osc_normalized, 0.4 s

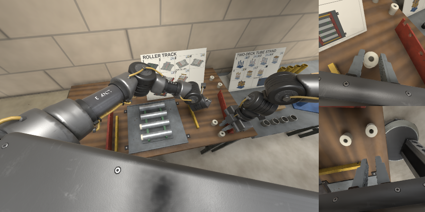R 396 -271 122, -6 16 -99, -93 -36 0, 16. L 603 -184 74, 69 -32 -65, -39 -92 3, 31. Base. Head 10 57. Camera 119 12 665, 53 10 -84, 18 -98 0

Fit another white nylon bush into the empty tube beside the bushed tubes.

[0.000, 0.000, 0.000, 0.000, 0.000, 0.000, 0.70, -0.095, 0.184, 0.437, -0.288, 0.203, 0.218, 1.00, 0.000, 0.000, 0.000, 0.000, 0.000]
